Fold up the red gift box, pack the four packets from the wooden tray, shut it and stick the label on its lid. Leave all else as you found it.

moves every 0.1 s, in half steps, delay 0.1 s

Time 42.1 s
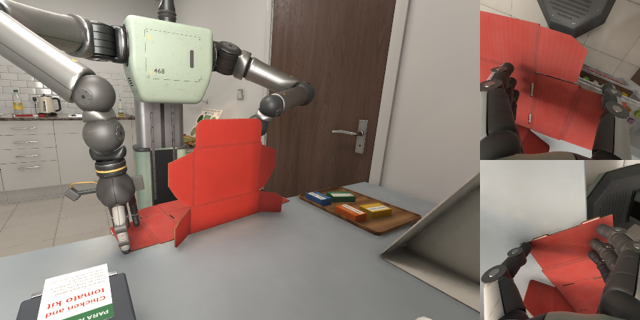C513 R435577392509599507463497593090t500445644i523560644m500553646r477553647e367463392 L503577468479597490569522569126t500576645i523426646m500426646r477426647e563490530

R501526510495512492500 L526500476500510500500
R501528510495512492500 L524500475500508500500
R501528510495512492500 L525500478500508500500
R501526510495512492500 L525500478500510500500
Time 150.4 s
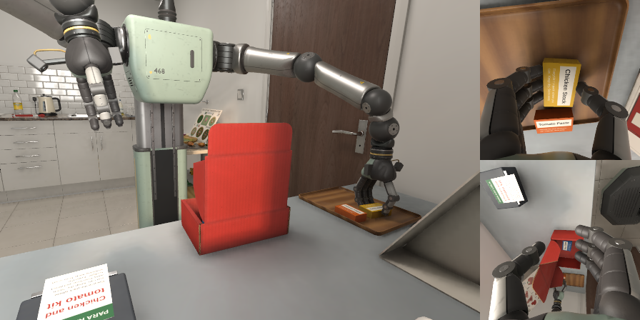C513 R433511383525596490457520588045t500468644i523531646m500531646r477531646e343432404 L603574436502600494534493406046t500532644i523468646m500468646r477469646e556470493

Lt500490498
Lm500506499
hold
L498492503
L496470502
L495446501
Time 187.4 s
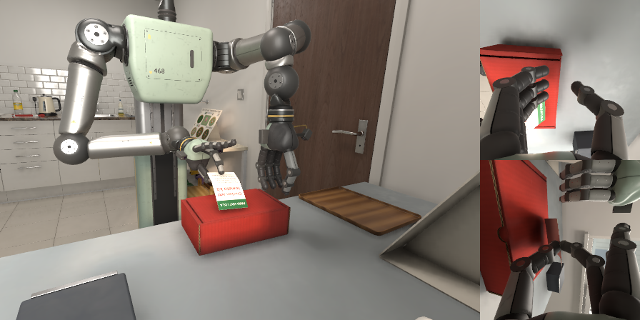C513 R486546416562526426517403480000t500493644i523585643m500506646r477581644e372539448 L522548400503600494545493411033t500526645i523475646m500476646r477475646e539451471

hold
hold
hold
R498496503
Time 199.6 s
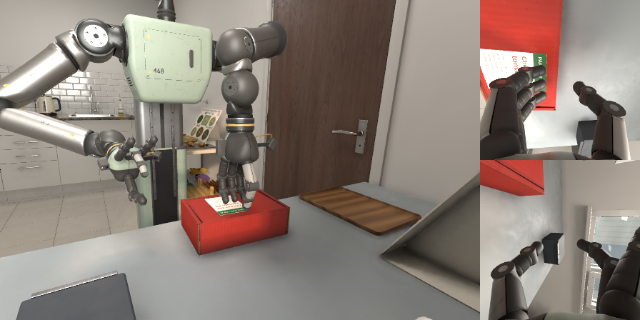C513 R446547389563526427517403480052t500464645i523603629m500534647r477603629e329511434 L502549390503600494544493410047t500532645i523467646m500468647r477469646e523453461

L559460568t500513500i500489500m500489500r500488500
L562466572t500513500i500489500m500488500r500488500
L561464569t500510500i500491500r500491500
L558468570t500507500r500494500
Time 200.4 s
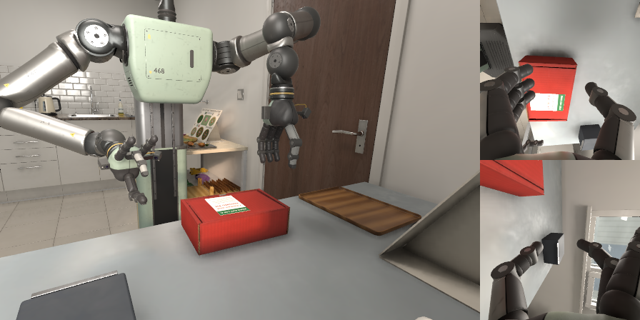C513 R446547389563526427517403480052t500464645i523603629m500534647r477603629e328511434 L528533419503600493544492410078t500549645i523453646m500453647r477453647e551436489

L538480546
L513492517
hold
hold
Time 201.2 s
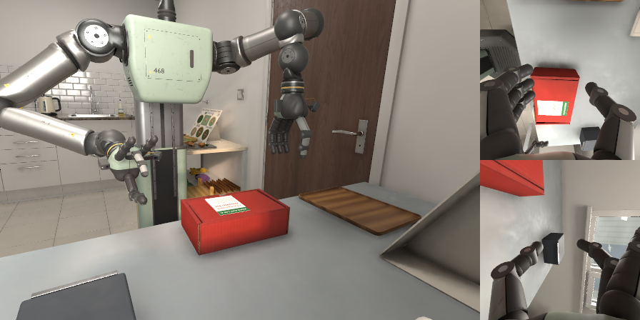C513 R447546389563526427517403480052t500464645i523603629m500534647r477603629e328511434 L533531425503600494544493410078t500549645i523453646m500453647r477453647e555435495

L500498504
hold
hold
hold
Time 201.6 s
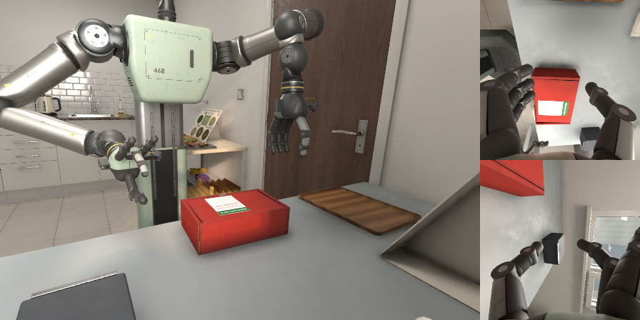C513 R447547389563526427517403480052t500464645i523603629m500534647r477603629e328511434 L533531425503600494544493410078t500549645i523453646m500453647r477453647e555435495

hold
hold
hold
hold
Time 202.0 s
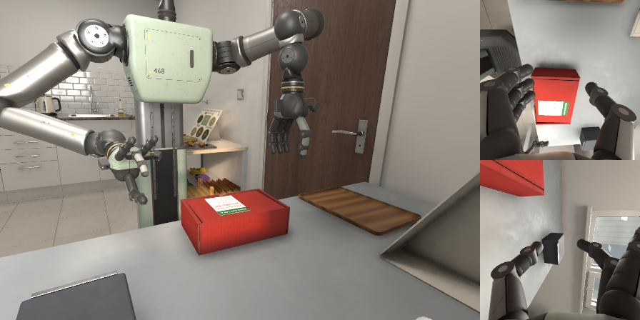C513 R447547389563526427517403480052t500464645i523603629m500534647r477603629e328511434 L533531425503600494544493410078t500549645i523453646m500453647r477453647e555435495

done
